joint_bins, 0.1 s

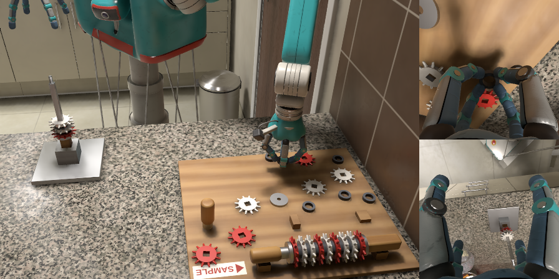R joints 100 13 -52 86 96 -110 5, 349 61 1178, 0 0 -100, 0 100 0, 126, tips 0 -73 123, 72 0 123, 0 72 123, -72 0 123. L joints 58 130 -116 107 -66 39 -84, 102 671 922, -1 0 -100, 58 -82 -1, 22, tips 0 17 122, 17 0 121, 0 -18 122, -18 0 122. Torso joints 500. Base. Camera 801 1115 1568, -57 -57 -59, -70 71 0

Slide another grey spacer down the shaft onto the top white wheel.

128 128 128 128 128 128 128 255 128 128 128 128 128 128 128 128 128 128 128 128 128 130 143 131 126 141 137 14 128 128 128 128 128 128 128 128 128 128 128 128 128 128 128 128
